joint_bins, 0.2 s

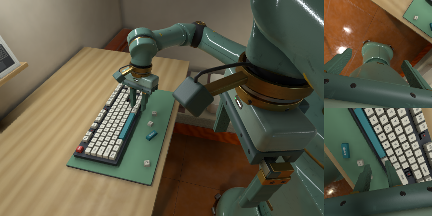R joints 119 63 -82 111 -119 110 -43, 562 -282 73, 11 13 -99, 84 -55 2, 31. L joints 158 25 -83 104 -91 130 -140, 411 76 293, 0 0 -100, 0 -100 0, 110. Torso joints 84. Base. Camera 533 227 537, -8 -72 -69, -100 8 3

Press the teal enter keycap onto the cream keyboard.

122 112 136 152 119 128 192 72 128 128 128 128 128 128 128 255 128 128 128 128
